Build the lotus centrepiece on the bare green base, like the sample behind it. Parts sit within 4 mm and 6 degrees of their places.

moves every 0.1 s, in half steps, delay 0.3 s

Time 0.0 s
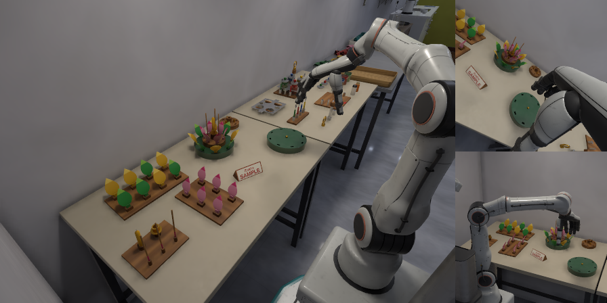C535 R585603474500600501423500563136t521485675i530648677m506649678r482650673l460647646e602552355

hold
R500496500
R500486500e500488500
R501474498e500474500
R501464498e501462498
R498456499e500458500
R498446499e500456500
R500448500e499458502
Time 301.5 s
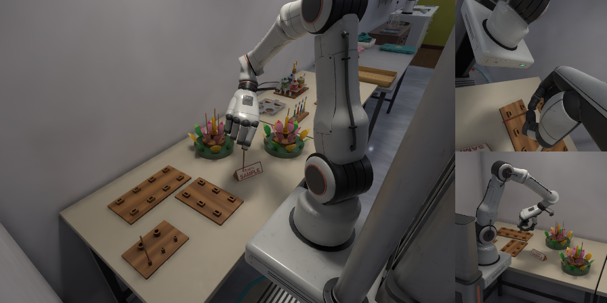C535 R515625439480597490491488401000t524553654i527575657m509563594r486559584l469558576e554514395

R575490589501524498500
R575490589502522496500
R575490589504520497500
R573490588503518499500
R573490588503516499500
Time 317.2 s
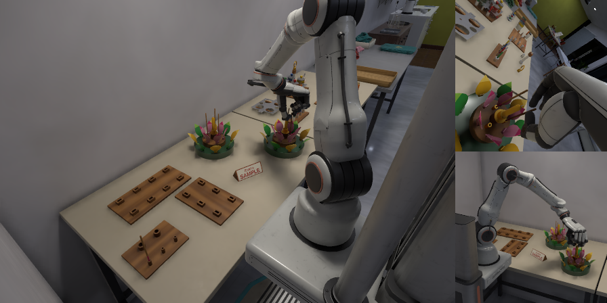C535 R570632503525597493574486565001t525549655i526583657m509562605r486557594l470556584e554516399

Rt500504500i501495500
Rt500504500
Rt500500499i500499499
Rt500502498i500497497m500500496r500500497l501500497
Rr500500496
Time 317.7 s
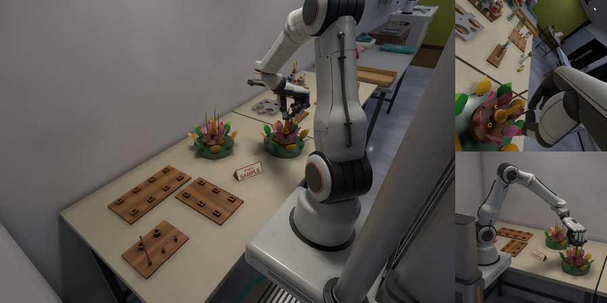C535 R570632503525597493574486565000t525553655i527576657m509562605r486557594l470556584e554516399

Rt500504499i500497499m500500495r500500496l501501496
Rm500500495r500500496l501501496
Rt501503499r500500496
Rm500500496r500501496l500501497
Rm500500496r500501497l500501497
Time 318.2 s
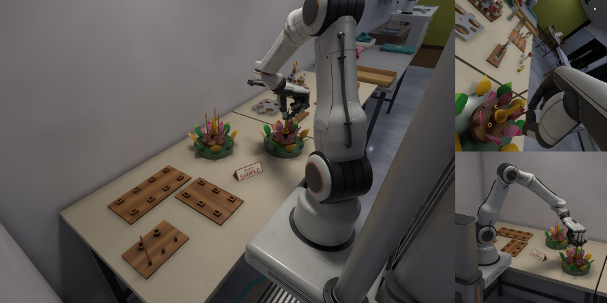C535 R570632503525597493574486565000t524554654i526576656m509562601r486557590l470556581e554516399

R504498497501500503500
R508496497501500507500r499502498
R510492498503500508500
R510488498501500507500
R505484498
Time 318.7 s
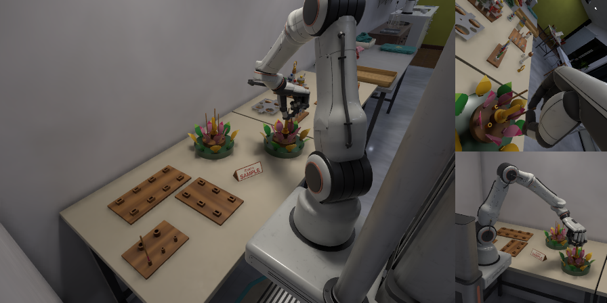C535 R571632503523597493575487565000t525554654i526576657m509562594r486558585l470558576e555515398

R501482498
R499488497
hold
hold
hold
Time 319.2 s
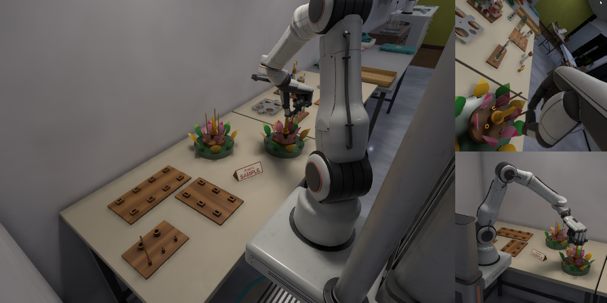C535 R572629503519598493575490565000t525554654i526576657m509562594r486559584l469558576e556514396

hold
R501484498
R501468498
R501454498503504499500
R501454498503508499500
R499482497501508498500
R499514497
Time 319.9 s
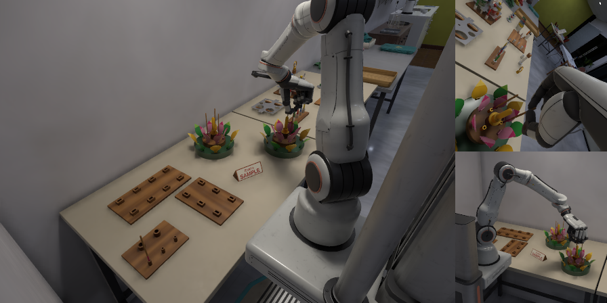C535 R572625503520598494575489565000t525554654i526576657m509562594r486559584l469558576e556514394

R501522498
hold
hold
hold
R498500499
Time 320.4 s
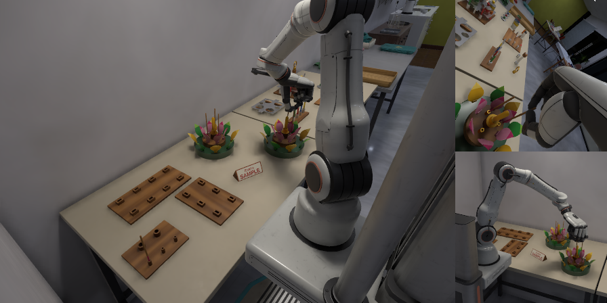C535 R572623503520598494578488562000t525554654i526576657m509562594r486559584l469558576e556514394

R500504500502500501500
R501508498
R502510496502500501500
R501510498
R501510498
R501508498
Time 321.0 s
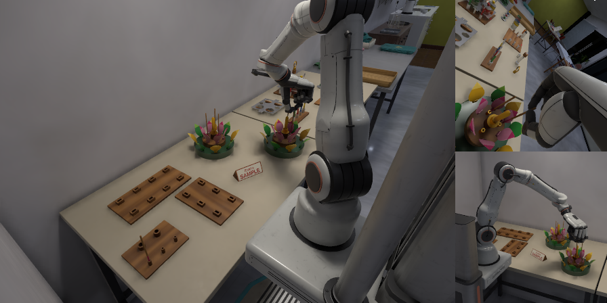C535 R572625503520598494578488562000t525554654i526576657m509562594r486559584l469558576e556514394

R501506498
R501504498
hold
R499500497
R499502497
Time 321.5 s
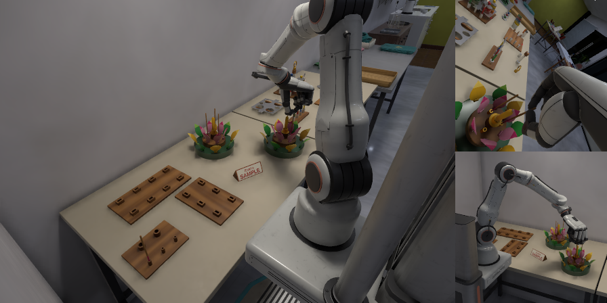C535 R572627503520598495578488562000t525554654i526576657m509562594r486559584l469558576e556514395

hold
R500502500
hold
R501502498
hold
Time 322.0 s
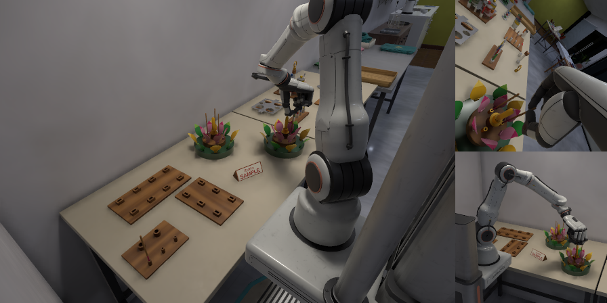C535 R572628503520598495578488562000t525554654i526576657m509562594r486559584l469558576e556514396

R501502498
R501504498
R501506498
R502508501
R504508502
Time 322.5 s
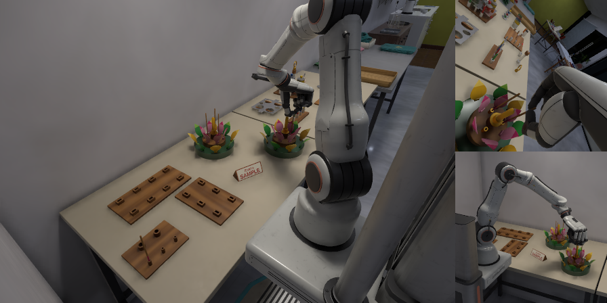C535 R572629503520598495578488562000t525554654i526576657m509562594r486559584l469558576e556514396

R504508502
R503506499
R503504499
R501504498
R501504498
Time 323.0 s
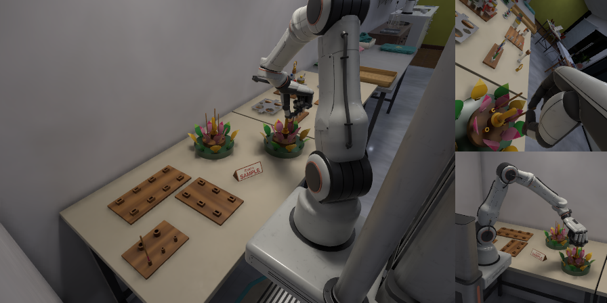C535 R573631503520598495578488562000t525554654i526576657m509562594r486559584l469558576e556515398

R501504498
hold
R501498498
hold
hold
hold
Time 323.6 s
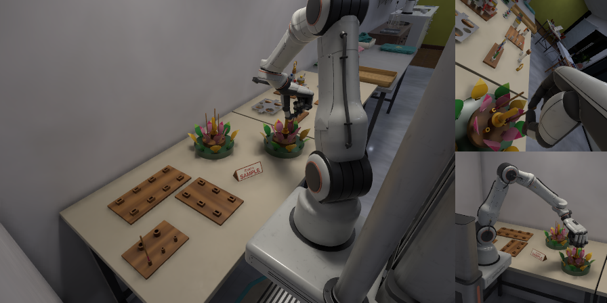C535 R573632504520598495578488562000t525554654i526576657m509562594r486559584l469558576e555515399

Ri501496498
hold
Rt500502500i500497499
Rt500501500i500499500
R499498497t500499500i500501500
Ri500502500
Rt500498500i499502500
Rt500497500i499503500
Rt500494500i499507500m500500502r500499502l500499501
Rt500492500i499511499m500498505r500499503l500499502
Rt500495500m500497506r500501505
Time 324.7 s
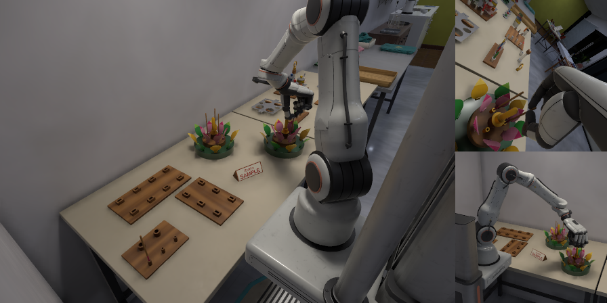C535 R573632503520598495578488562000t524552655i526578657m509562594r486559584l469558576e555515398

Rm500498505r500501505l500500502
Rm500500503r500501504l501500502
Rm500502505r500500503l501500502
Rr500499502l501500502
Rm500501503r500499502l500500502
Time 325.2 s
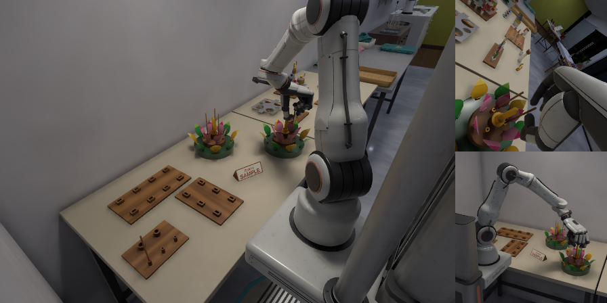C535 R573632503520598495578488562008t524545655i525589656m509559601r486559589l469557578e555515398

Rm500501501l500500502
Rr500499502l500500502
Rl500500502
Rr500499501
Rl501499501
R501496498l501499501
R501484498l501499501
R499468497
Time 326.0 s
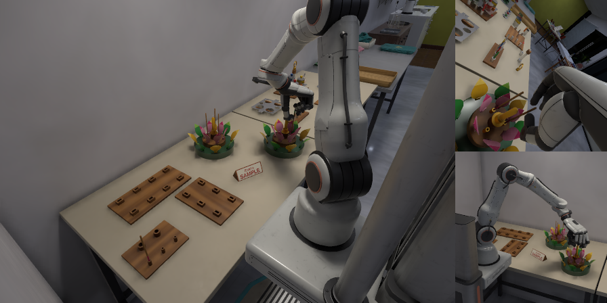C535 R573632503520598495578488562009t524545655i525589656m509562605r486557594l469556583e555515398

R495456493
R486454484501502503500
R464466456501504503500
R441486428500506500500
R429498413500508500500
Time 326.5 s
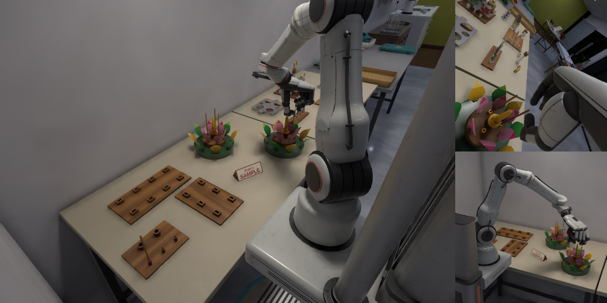C535 R572626503519598495578488561009t524545655i525589656m509562605r486557594l470555584e556514395

R422502407501508503500
R422504404499508502500
R420504403499508502500
R420504403498508504500
R418504402498508504500
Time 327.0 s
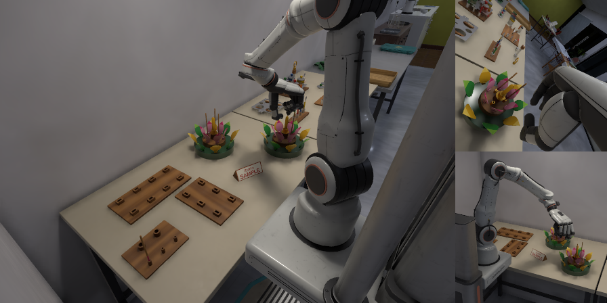C535 R553623480518598496582487556009t524545655i525589656m509562605r486557594l470555584e555509380

R420504403498508504500
R420504403498508504500
R420504403497510505500
R420504403495510504500
R420504403498508504500
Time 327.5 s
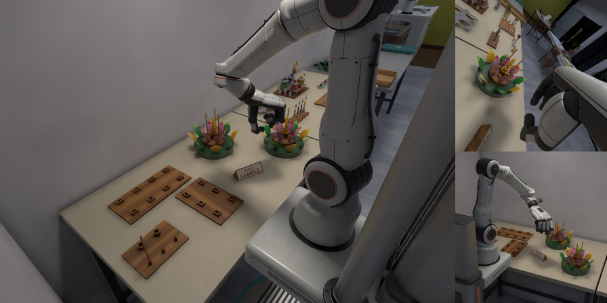C535 R534623457516599497586487550009t524545655i525589656m509562605r486557594l470555584e554508372

R420504403498508504500
R420506403498508504500
R420504403498510504500
R420504403498510504500
R420504403495508504500
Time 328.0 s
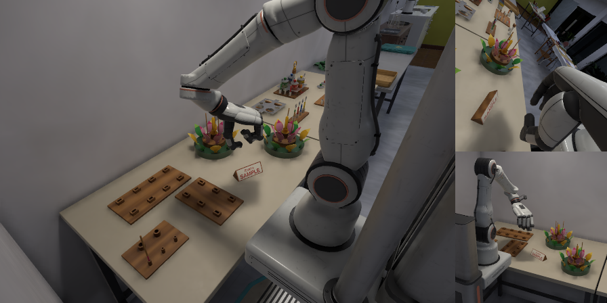C535 R512624431514599498589488543009t524545655i525589656m509562605r486557594l470555584e551508370

R420504403495508504500
R420504403498508504500
R420504403498508504500
R422504404498508504500
R420502403498510504500
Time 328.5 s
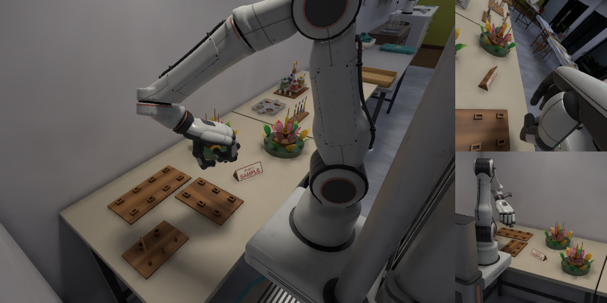C535 R490625405513599498593489536009t524545655i525589656m509562605r486557594l470555584e540511369

R420502403500510504500
R421504406500508504500
R422504407498508504500
R424504408498508504500
R429506413498508504500
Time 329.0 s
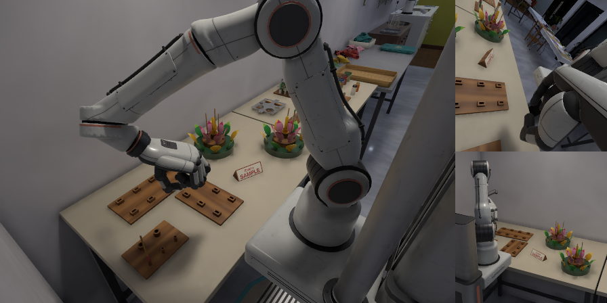C535 R468626379512599499595489528009t524545655i525589656m509562605r486557594l470555584e524516364

R434508420500506504500
R442510431500506504500
R460516452
R479520475
R493514492
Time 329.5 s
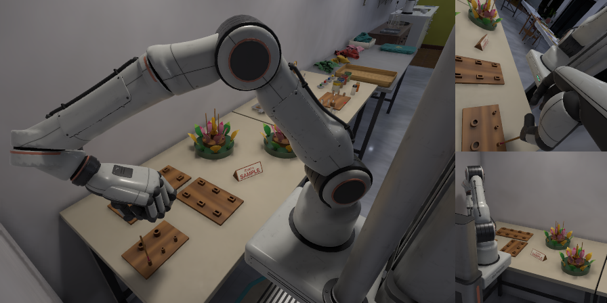C535 R449627355511599500597490521009t524545655i525589656m509562605r486557594l470555584e507527356

hold
hold
hold
hold
hold
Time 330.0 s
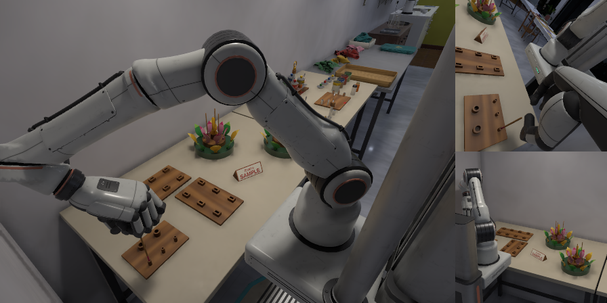C535 R444631350510600499597491520009t524545655i525589656m509562605r486557594l470555584e502532353

R505500503
hold
R504498502
hold
hold
R498516499503502499500
